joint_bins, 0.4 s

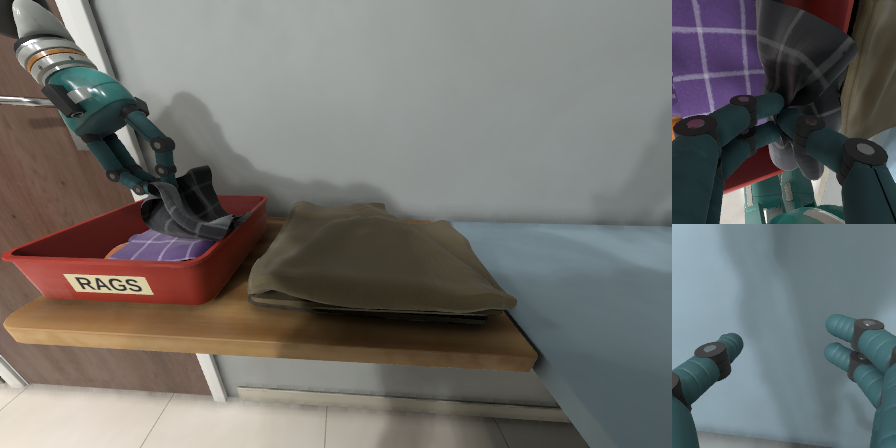R joints 108 80 -77 96 103 -91 0, 515 -312 158, -1 -1 -100, 77 64 -1, 59, tips 0 -39 146, 12 38 147, -12 38 147. L joints 125 134 -120 120 -61 60 -63, 336 424 88, 24 -44 -87, 41 -76 50, 0, tips 0 4 144, 12 -8 146, -12 -9 145. Torso joints 425. Base. Head 30 25. Camera 182 46 171, 78 45 -42, 50 -87 0

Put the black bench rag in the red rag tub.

128 128 128 128 128 128 128 121 128 128 128 128 128 128 128 128 128 114 130 128 119 137 123 106 0 128 128 128 128 128 128 128 128 128 128 128 128 128 128 128
